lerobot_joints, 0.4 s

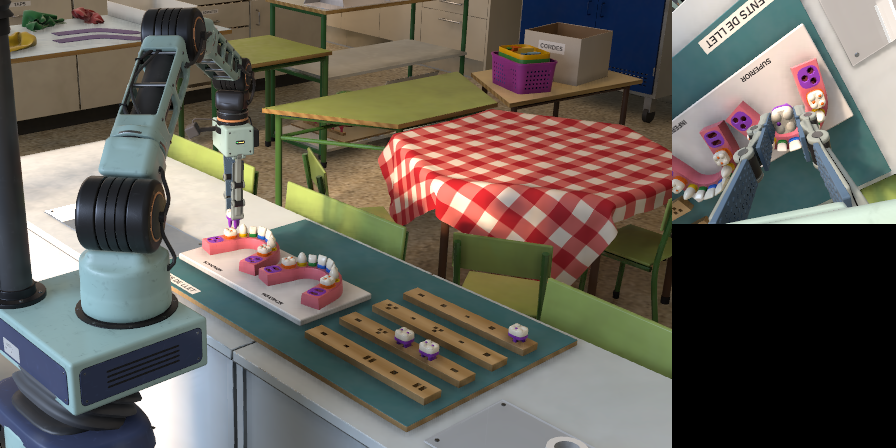R joints -41 52 -5 67 4 62 -124, 520 392 142, 0 0 -100, 33 94 0, 26. Torso joints 330. Base. Camera -650 -1184 882, 63 68 -37, 74 -67 2
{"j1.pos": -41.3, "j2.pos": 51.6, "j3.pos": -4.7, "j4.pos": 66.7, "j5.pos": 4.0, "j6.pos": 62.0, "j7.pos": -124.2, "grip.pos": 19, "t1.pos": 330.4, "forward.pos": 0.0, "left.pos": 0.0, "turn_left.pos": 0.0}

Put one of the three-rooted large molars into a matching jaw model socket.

{"j1.pos": -44.0, "j2.pos": 56.5, "j3.pos": -2.5, "j4.pos": 58.6, "j5.pos": 2.4, "j6.pos": 65.0, "j7.pos": -125.3, "grip.pos": 15, "t1.pos": 330.4, "forward.pos": 0.0, "left.pos": 0.0, "turn_left.pos": 0.0}
